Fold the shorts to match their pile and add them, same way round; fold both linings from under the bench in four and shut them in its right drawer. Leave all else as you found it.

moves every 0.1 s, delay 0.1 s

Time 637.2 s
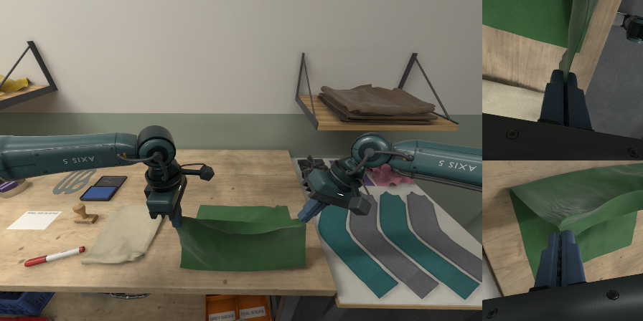C534 R536596329456590500411456490002e616538281 L459600328500600500500500400002e393536294 E500534

hold
hold
hold
hold
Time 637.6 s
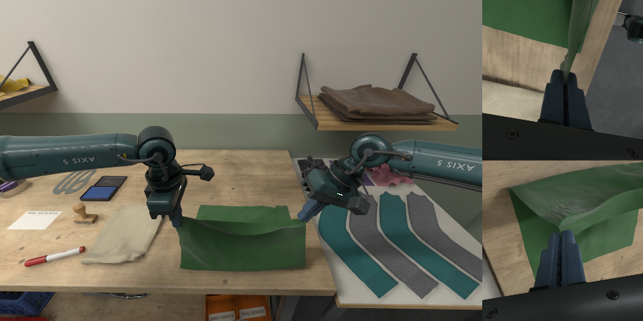C534 R536596329456590500411456490002e616538281 L459599328500600500500500400002e393536294 E500534

hold
hold
hold
R500504507500501500500 L501504507
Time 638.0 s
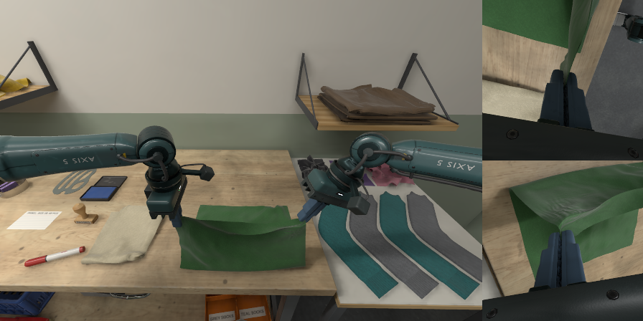C534 R536596329456590500411456490002e616538281 L459599328500600500500500400002e393536294 E500534

R501509514499502500500 L501508514
R501511518499502501500 L502510517
R500511518499502501500 L502509517
R500510517499502500500 L502509516
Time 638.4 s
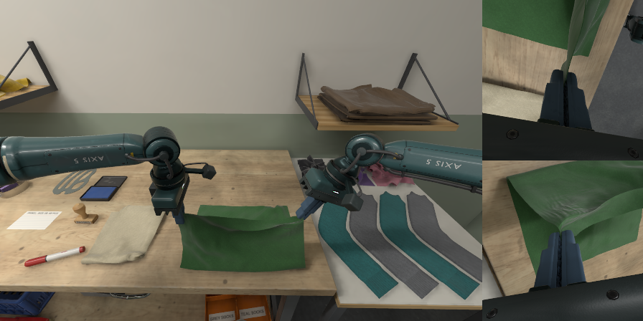C534 R536599335456590500411456492002e613540285 L460603334500600500500500400002e396538297 E500534

R500511516499502500500 L501509516
R500511517500502501500 L501510516
R500511517500502501500 L502509516
R501510517499502500500 L502509516
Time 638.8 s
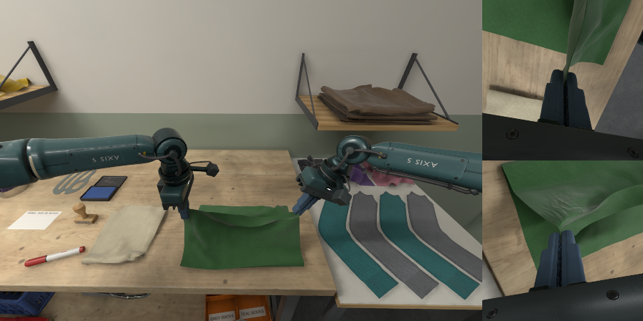C534 R536604343455589500411455496002e610543289 L460607341500600500500500400002e400540300 E500534

R501510517499503500500 L501509516
R500511517 L501509516
R500511517499502500500 L502509516
R500511515499502500500 L502510514
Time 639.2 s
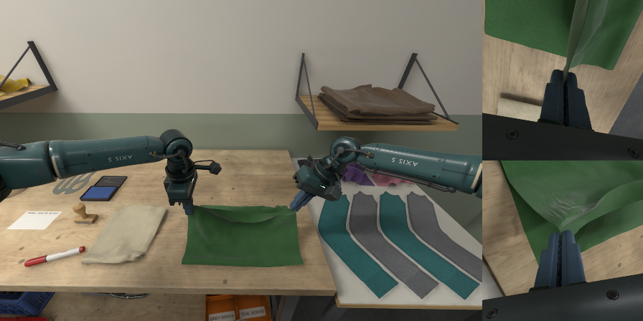C534 R537608349455589500411455499002e606545292 L461610347500600500500500400002e403542301 E500534

R501511513499502501500 L501510512
R501511511499502501500 L501510511500500500500
R501511511498502500500 L501510511499500500500
R500511512498502500500 L501511512
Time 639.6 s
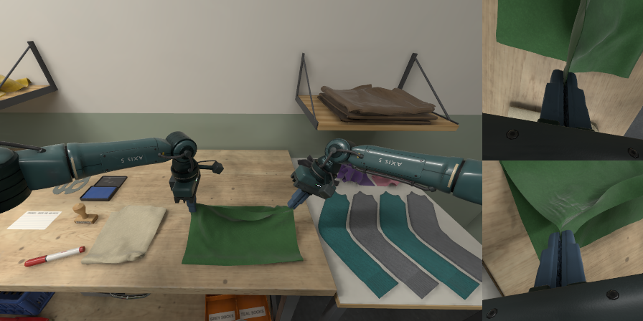C534 R537613355454589499411454502002e602548295 L461614353500600500500500400002e407545304 E500534

R500512512499502500500 L501511512
R501512511499502500500 L501510511500500500500
R501511511499502500500 L502510511499500500500
R501512512498502500500 L501510511
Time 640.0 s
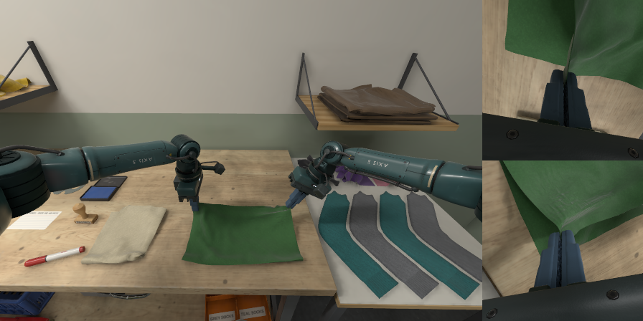C534 R537618361454589498411454506002e596552299 L462620358500600498500498400002e414549306 E500534

R500511512498502501500 L501510512
R500511512 L501510512
R500511511499502500500 L501510511499500500500
R500510509 L501509508
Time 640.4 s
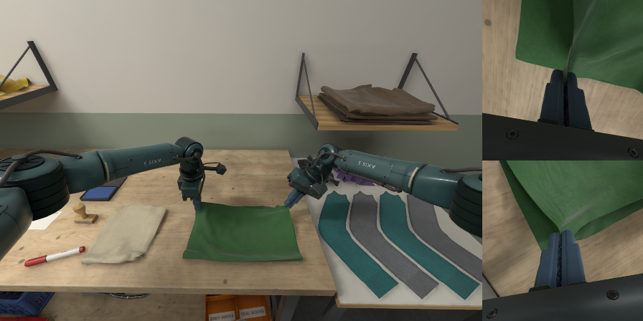C534 R537623366453588497412453509002e590556301 L462624363500600497500497400002e419552307 E500534

R500509507499502500500 L501508506
R501508505 L500507505
R501507505499501500500 L500507506
R500508505498501499500 L501507506499500500500
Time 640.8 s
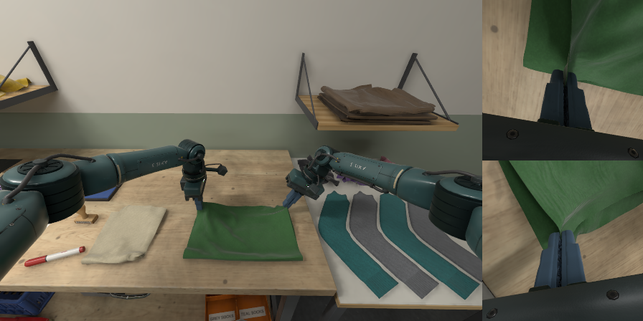C534 R538627369453588497412453512002e586559303 L462628366500600496500496400002e423554308 E500534

R499508505 L501507506
R500508506499502500500 L500508505
R501507506 L500507505
R500507506499501500500 L501507505
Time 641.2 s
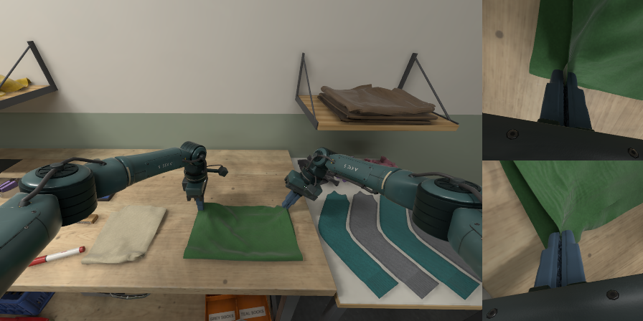C534 R538631371453588496413454515002e580561304 L463631368500600495500495400002e427556309 E500534

R500507505 L500507505
R500505503
R500502501500501500500 L500501501
hold
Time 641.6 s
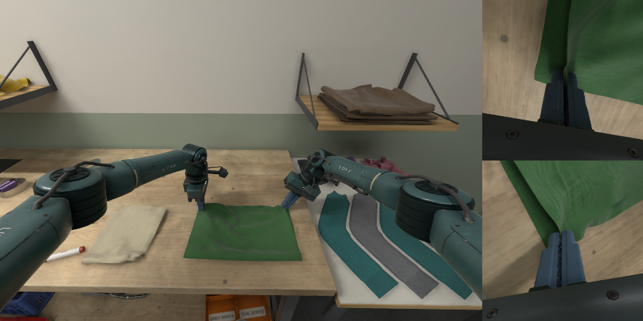C534 R538633373453588495413454516002e576563305 L463633370500600495500495400002e429558309 E500534

hold
hold
L500500500499500500500
hold
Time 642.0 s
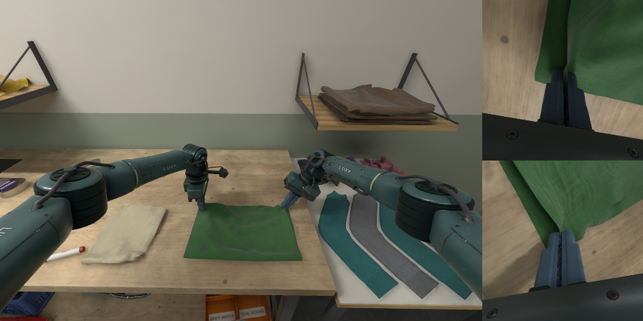C534 R538633373453588496413454516002e576563305 L463633370500600495500495400002e430558309 E500534

hold
hold
R502499502500502500500 L499500499501500500500
R503499503500503500534 L499500499502500500534
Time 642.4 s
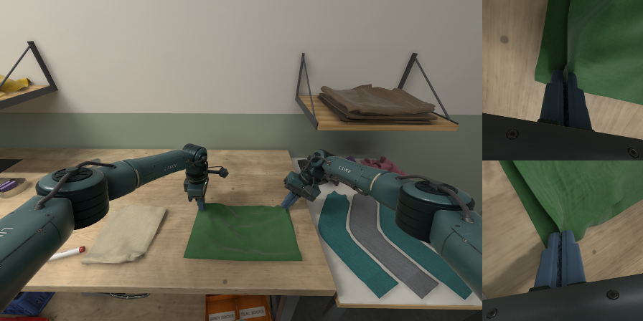C534 R538633373453588496413454517002e576563305 L463633370500600495500495400002e429558309 E500534

R502499502
R500499501
R500498501
hold
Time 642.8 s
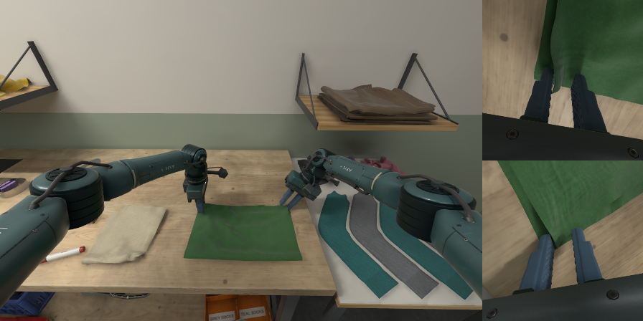C534 R538632374453588497413454519030e577562305 L463633370500600496500496400030e428558309 E500534

R501502499
R502503499
R502502499 L500500501
R502501499 L500499502
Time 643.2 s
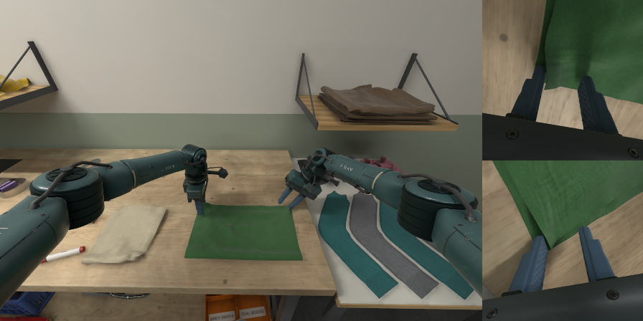C534 R538631374453588497413454519035e577562305 L463633370500600496500496400036e428558309 E500534

R503499500501501499500 L500495504502500500500
R504495500502503499500 L500492506504500500500
R505492500503503499500 L499491506505500500500
R504491500503503499500 L499491506505500500500
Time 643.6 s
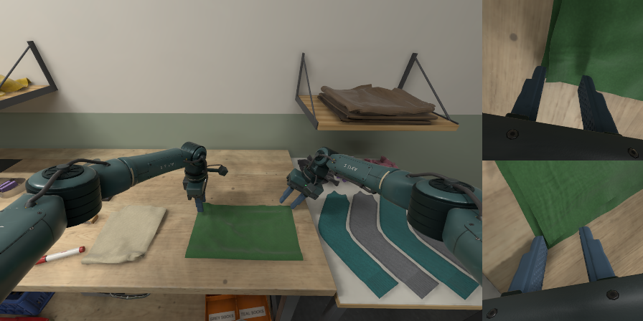C534 R540630374454589501413455520036e582560304 L462630372500600501500501400036e427556309 E500534

R503491501503503500500 L499490506505500500500
R503490500503503500500 L499489505504500500500
R503483497502506498500e518482496 L498483500504500500500
R502475493500510496500 L498475495505500500500
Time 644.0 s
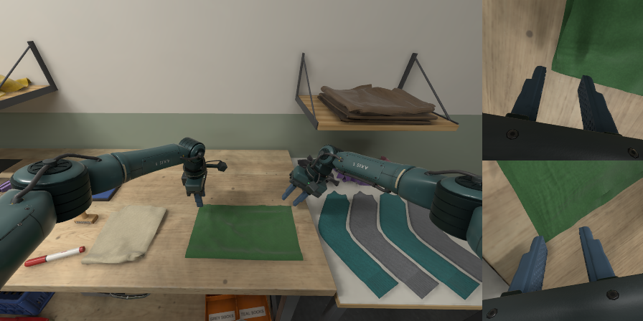C534 R541624374456589507414455524036e589555302 L462625373500600508500508400036e422552308 E500534

R502471491499512496500 L497470491505500500500
R502473492500511496500 L497472491504500500500
R501484495500507497500 L499483495e490486497
R500495498
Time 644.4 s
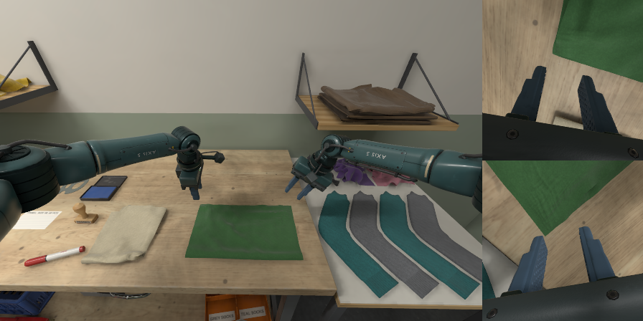C534 R542614371463592513416460537036e596545299 L461614371500599514500514401036e414545307 E500534

hold
hold
B500500501
B503500511
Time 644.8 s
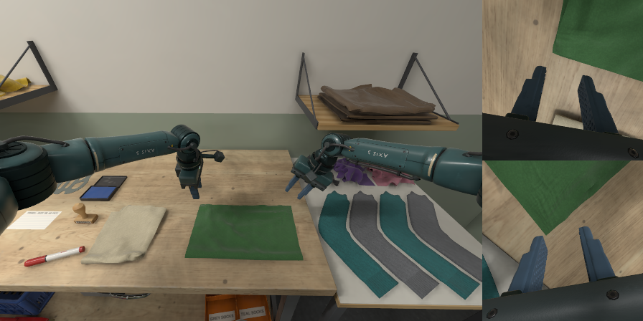C534 R542614370463592513416460537036e596545299 L461614371500599514500514401036e415545307 E500534

B508500528
B512500544
B513500550
L499500500 B511500543
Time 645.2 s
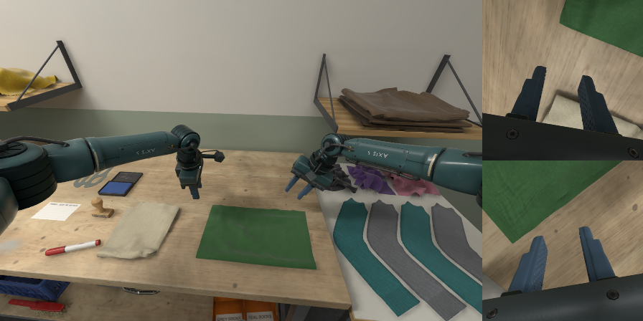C534 R542614370463592513416460537036e596545299 L461614370500599514500514401036e415545306 E500534

B507499527
hold
hold
R501499500
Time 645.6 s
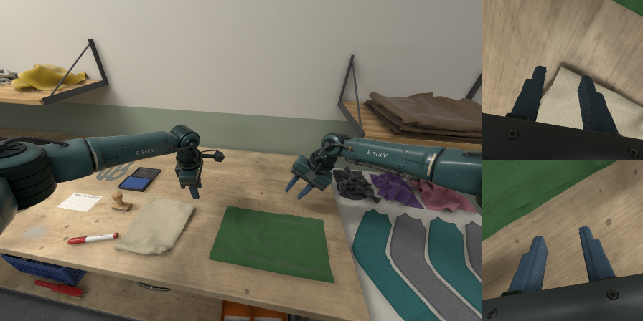C534 R542614370463592513416461537036e596545299 L461614370500599514500514401036e414545306 E500534

hold
hold
hold
hold
hold
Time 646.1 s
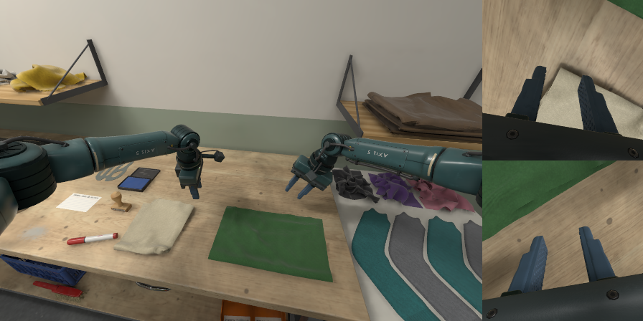C534 R542614370463592513416460537036e596545299 L461614370500599514500514401036e414545307 E500534

L503500499500499499500
L510500498500498496500
L517499497499498493500e501498500
L523498495499496491500e503495501
L530497494499494488500e503495502
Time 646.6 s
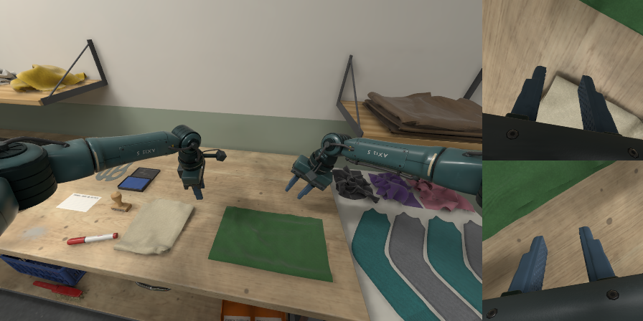C534 R542614370463592513416461537036e596545299 L465613370505599513503513401036e415544307 E500534

L537496491497493485500e504495502
L542494489496491483500e503497502
Re500499500 L547489488495489480500e504495501
Re500500500 L551487485493487478500e505495502
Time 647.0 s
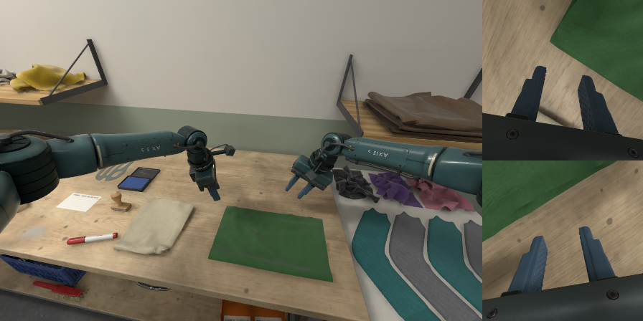C534 R542614370463592513416460537036e596545299 L483611365528595511518506402036e417542307 E500534

Re500500501 L553483485490485477500e506493502
L553480484488483476500e507492502
L552477484485480475500e505493501
L551474485482477475500e506492501
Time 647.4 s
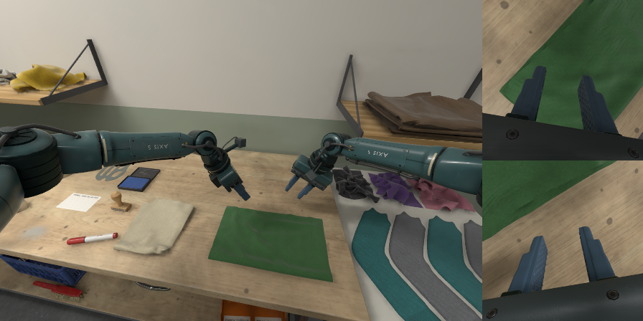C534 R542614370463592513416460537036e596545299 L506603359557582508539481410036e420538308 E500534

L548472488479475475500e507492501
L543471491476473475500e509491502
L537473495474472476500e508491501
L530476500472470478500e508492501
